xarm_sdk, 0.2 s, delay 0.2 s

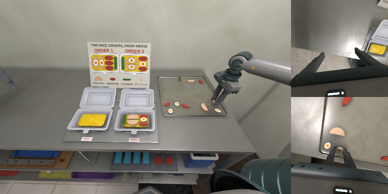R 448 -580 851, 0 0 -100, 97 -25 0, 31. L 645 426 1053, 0 0 -100, 0 -100 0, 128. Base. Head -19 44. Camera 132 -28 1346, 68 -23 -69, -32 -95 0
right.set_servo_cartesian([447.7, -580.2, 850.9, 179.9, -0.3, 75.8])
right.set_gripper_position(204)
left.set_servo_cartesian([645.2, 426.2, 1053.4, -179.9, 0.1, 0.1])
left.set_gripper_position(850)
base.move(0.0, 0.0, 0.0)
head.move(-18.9, 43.6)

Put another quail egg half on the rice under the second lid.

right.set_servo_cartesian([451.2, -488.0, 874.8, 180.3, 0.0, 58.1])
right.set_gripper_position(196)
left.set_servo_cartesian([645.5, 426.6, 1053.1, -180.0, 0.1, 0.1])
